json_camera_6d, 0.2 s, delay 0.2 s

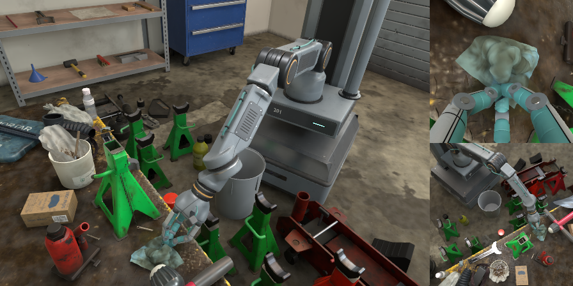R -118 255 776, -55 82 16, -74 -56 37, 0, tips 0 -6 148, 7 2 149, -8 6 149. Camera 980, 4 -80 -60
{"arm": {"position": [-0.118, 0.255, 0.776], "rotation": [-0.395, -0.087, -0.914, -0.739, -0.561, 0.373], "gripper": 0.000, "thumb": [0.000, -0.006, 0.148], "index": [0.007, 0.002, 0.149], "middle": [-0.008, 0.006, 0.149]}}

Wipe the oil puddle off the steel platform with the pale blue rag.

{"arm": {"position": [-0.148, 0.248, 0.783], "rotation": [-0.381, -0.107, -0.918, -0.734, -0.569, 0.371], "gripper": 0.001, "thumb": [0.000, 0.006, 0.142], "index": [-0.009, -0.005, 0.140], "middle": [0.008, -0.005, 0.139]}}
